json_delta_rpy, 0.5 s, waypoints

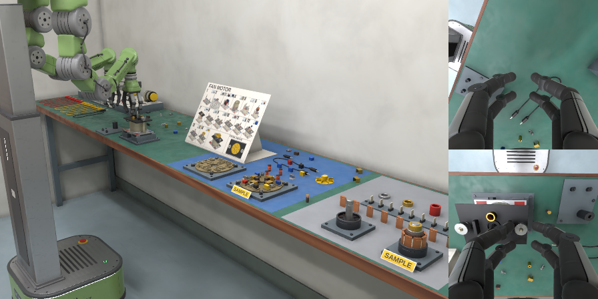R 424 17 133, -1 0 -100, -3 100 0, 28, tips 19 -22 147, 18 22 147, -18 21 147, -18 -21 147. L 462 317 108, 0 0 -100, 85 53 0, 23, tips 19 19 146, 18 -20 146, -18 -19 146, -18 19 146. Base. Camera -642 -2010 641, 60 74 -30, 78 -63 -2

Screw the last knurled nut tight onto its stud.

{"right": {"position": {"x": -10.4, "y": 12.9, "z": -1.8}, "rotation": {"roll": 0.0, "pitch": -0.3, "yaw": 68.5}, "grip": 0.21, "thumb": {"thumb_x": 0.0, "thumb_y": 0.2, "thumb_z": -0.2}, "index": {"index_x": 0.0, "index_y": -0.5, "index_z": 0.0}, "middle": {"middle_x": 0.0, "middle_y": 0.3, "middle_z": -0.1}, "ring": {"ring_x": 0.0, "ring_y": -0.4, "ring_z": 0.0}}, "left": {"position": {"x": 0.1, "y": 0.1, "z": -0.3}, "thumb": {"thumb_x": 0.7, "thumb_y": -0.2, "thumb_z": -0.2}, "index": {"index_x": 0.0, "index_y": 0.1, "index_z": 0.1}, "middle": {"middle_x": 0.0, "middle_y": -0.1, "middle_z": 0.0}, "ring": {"ring_x": 0.0, "ring_y": -0.4, "ring_z": 0.1}}, "base": {"forward": 0.1, "left": 0.1, "turn_left": 0.0}}
